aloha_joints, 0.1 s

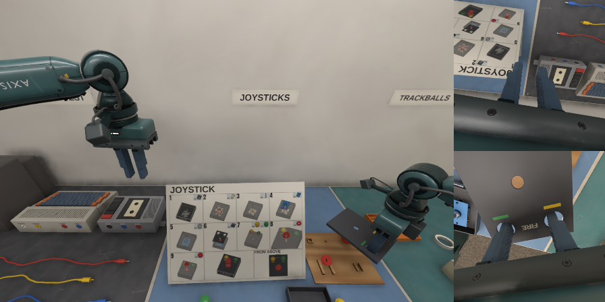R joints 105 76 -119 107 -90 76 -2, 400 -397 180, -1 0 -100, 52 -85 -1, 48. L joints 120 45 -104 102 -68 94 -130, 442 203 380, 0 1 -100, 9 100 1, 21. Torso joints 497. Base. Camera 119 0 627, 86 0 -51, 0 -100 0
[2.101, 0.784, -1.824, 1.773, -1.187, 1.633, -2.277, 0.19, 1.829, 1.328, -2.072, 1.868, -1.578, 1.321, -0.027, 0.44, 0.497, 0.000, 0.000, 0.000]

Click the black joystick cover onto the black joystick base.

[2.102, 0.785, -1.824, 1.774, -1.188, 1.633, -2.277, 0.19, 1.792, 1.328, -2.057, 1.971, -1.617, 1.306, -0.372, 0.38, 0.497, 0.000, 0.000, 0.000]
